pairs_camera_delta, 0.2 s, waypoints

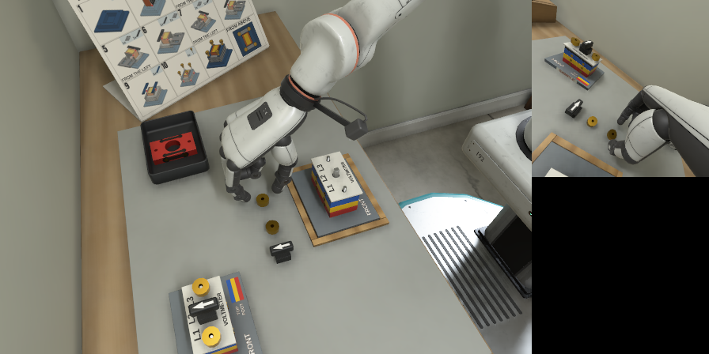R -9 23 700, 5 61 79, -96 26 -14, 23, tips 21 35 177, 22 97 178, 9 62 105, -14 57 94, -30 55 85. Camera 1426, -5 -61 -79

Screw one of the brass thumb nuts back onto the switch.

position x=+0 y=+9 z=+12 rotation rx=+0.0 ry=+0.0 rz=+0.1 grip=-1 thumb thumb_x=+0 thumb_y=+1 thumb_z=-1 index index_x=+0 index_y=+0 index_z=+0 middle middle_x=+0 middle_y=-1 middle_z=+0 ring ring_x=+0 ring_y=+0 ring_z=+0 little little_x=+0 little_y=+0 little_z=+0
